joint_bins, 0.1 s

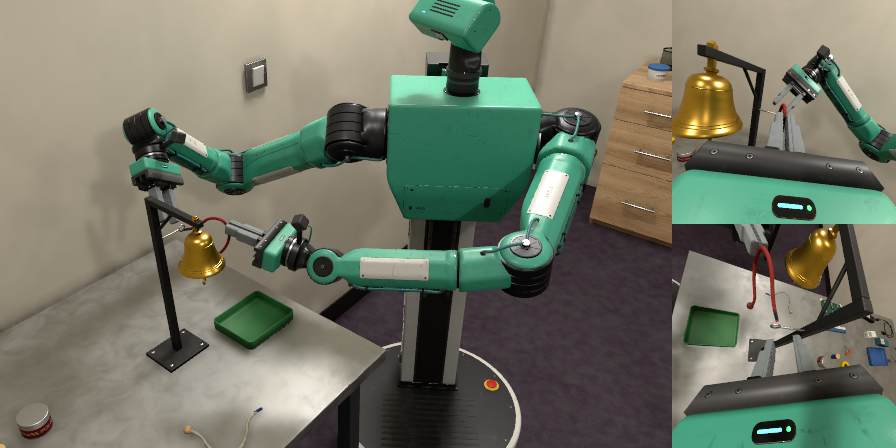R joints -38 50 80 114 -76 95 -82, 320 -617 317, 64 35 -68, 76 -36 54, 27. L joints 75 -19 -96 75 -137 -19 34, 363 -467 323, -26 -94 20, -96 27 1, 5. Torso joints 654. Camera 1403 -164 987, -85 -8 -52, -9 100 0

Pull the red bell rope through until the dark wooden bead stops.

128 128 128 128 128 128 128 62 128 128 128 128 128 128 128 0 128
